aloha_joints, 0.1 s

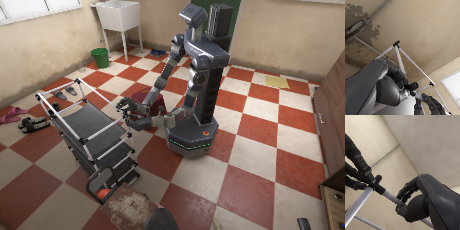R joints -33 46 -34 34 38 60 -24, 590 246 730, 84 52 13, -14 -2 99, 7, tips 14 34 124, 23 56 125, 6 57 125, -10 43 56, -22 42 51. L joints -1 14 46 103 67 -60 27, 541 328 724, 69 -72 4, -72 -69 2, 7, tips 15 -36 124, 24 -58 125, 6 -57 125, -10 -40 66, -21 -39 59. Torso joints 246. Base. Camera 493 1088 1392, -20 -72 -67, -97 26 1
[-0.026, 0.242, 0.810, 1.800, 1.171, -1.042, 0.478, 0.07, 0.015, -0.036, 0.124, 0.024, -0.058, 0.125, 0.006, -0.057, 0.125, -0.010, -0.040, 0.066, -0.021, -0.039, 0.059, -0.568, 0.808, -0.588, 0.594, 0.667, 1.049, -0.410, 0.08, 0.014, 0.034, 0.124, 0.023, 0.056, 0.125, 0.006, 0.057, 0.125, -0.010, 0.043, 0.056, -0.022, 0.042, 0.051, 0.246, 0.000, 0.000, 0.000]

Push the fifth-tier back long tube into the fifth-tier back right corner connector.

[-0.035, 0.244, 0.802, 1.799, 1.171, -1.039, 0.480, 0.08, 0.015, -0.036, 0.124, 0.023, -0.057, 0.125, 0.006, -0.060, 0.127, -0.010, -0.040, 0.065, -0.021, -0.039, 0.059, -0.579, 0.807, -0.589, 0.597, 0.665, 1.046, -0.417, 0.00, 0.018, 0.053, 0.118, 0.021, 0.044, 0.121, 0.006, 0.052, 0.123, -0.010, 0.043, 0.056, -0.021, 0.042, 0.051, 0.246, 0.000, 0.000, 0.000]
